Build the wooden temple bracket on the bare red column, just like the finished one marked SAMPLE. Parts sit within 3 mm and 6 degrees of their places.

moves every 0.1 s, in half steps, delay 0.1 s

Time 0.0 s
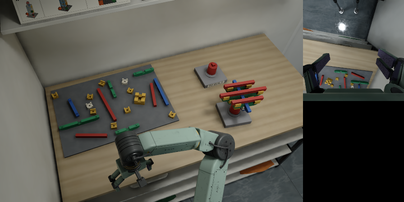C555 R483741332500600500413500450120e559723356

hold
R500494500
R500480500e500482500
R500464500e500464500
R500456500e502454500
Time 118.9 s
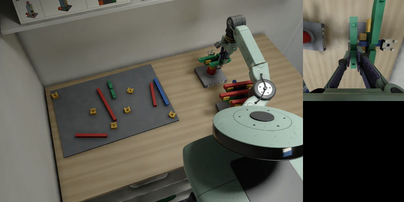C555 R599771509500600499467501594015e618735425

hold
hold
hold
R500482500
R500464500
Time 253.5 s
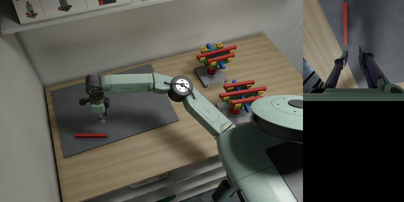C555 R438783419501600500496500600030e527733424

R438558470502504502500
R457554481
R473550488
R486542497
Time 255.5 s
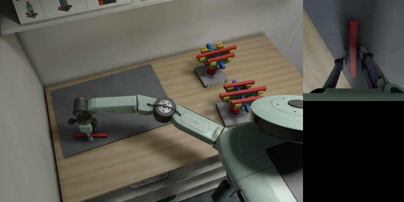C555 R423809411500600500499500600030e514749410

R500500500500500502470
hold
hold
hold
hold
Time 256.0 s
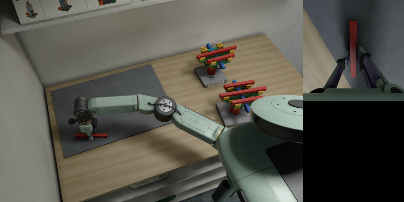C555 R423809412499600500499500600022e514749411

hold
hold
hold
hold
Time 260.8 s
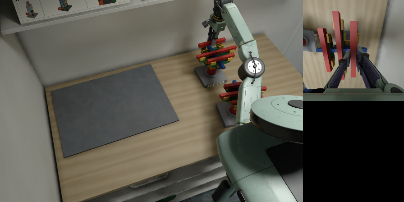C555 R583755529499600499466501594015e609726449

R506514504
R500508500
R498504500
hold
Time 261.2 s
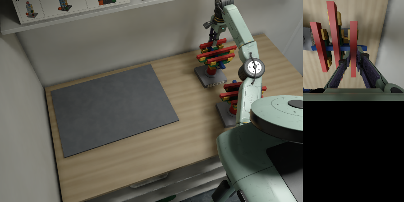C555 R585758530500600500465500594015e610728449

R500500500
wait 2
R502504500
R502506500
R502510500
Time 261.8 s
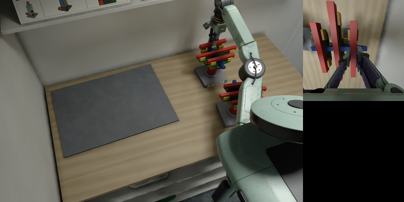C555 R585759530500600500465500594015e611728449

R500512500
R500512500
R500510500
R500508498
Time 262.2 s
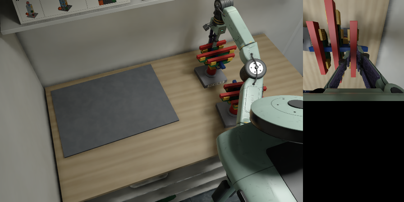C555 R585761530500600500465500594015e612729449

R500508498
R502506500
R502506500
R500504500
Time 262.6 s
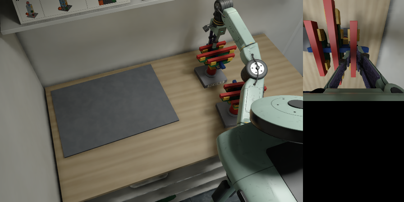C555 R585763530500600500465500594015e614730449

hold
hold
hold
R500500500500500500510
hold
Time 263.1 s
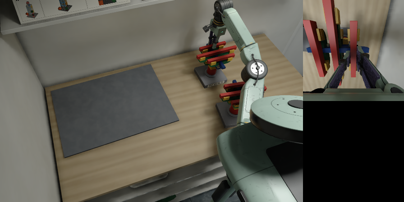C555 R585763530500600500465500594015e614730449

hold
hold
hold
hold
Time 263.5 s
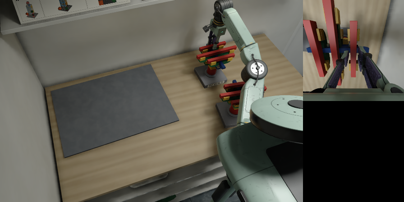C555 R585763530500600500465500594025e614730449

R500484500
R500470498
R497464488
R496472476500500500535
R491476455
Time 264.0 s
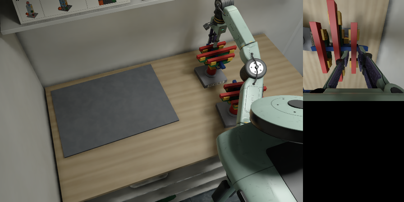C555 R585759529500600500465500594025e613728449

R484480435
R477482414
R470482404
R463482395
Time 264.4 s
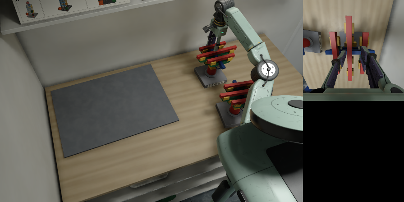C555 R582754517500600501465499594046e625725443

R455484393
R448486398e530478472
R438488402
R431490415
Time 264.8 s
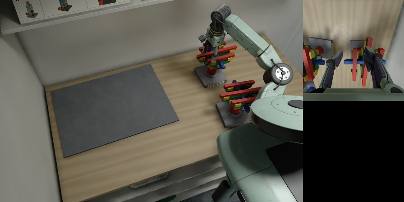C555 R574751496500600501465499594060e635721436

R428496433
R427502457
R433506480
R448514497
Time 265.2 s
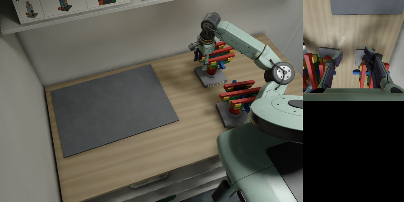C555 R560750482500600501465499594060e632717436

R468518506
R484514507
hold
hold
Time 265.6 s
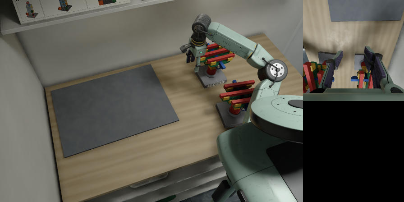C555 R552753482500600500466500594060e627718439

hold
hold
hold
hold
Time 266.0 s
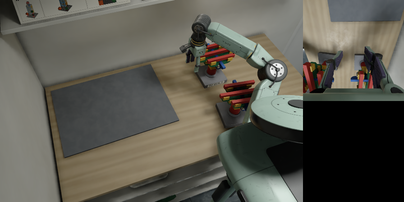C555 R552753482499600500465500594060e627718439

hold
hold
hold
hold
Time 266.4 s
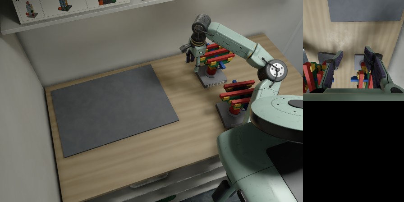C555 R552753482499600500465500594060e627718439

done
